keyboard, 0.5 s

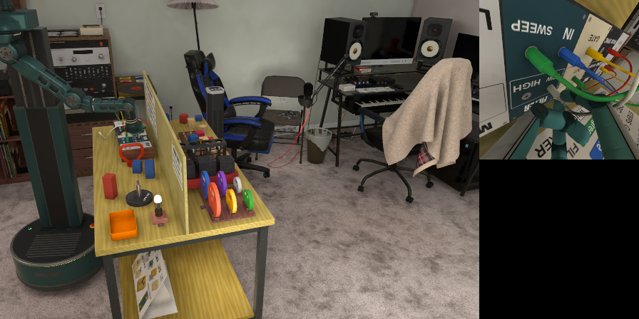R -544 882 2062, -1 66 75, -4 -75 66, 16, tips 0 29 104, 10 5 150, -8 5 150. Base. Camera 1792, 1 45 89, 100 -3 0

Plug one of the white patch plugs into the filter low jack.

> z10 thumb 0 1 2 index 19 12 7 middle -20 12 7
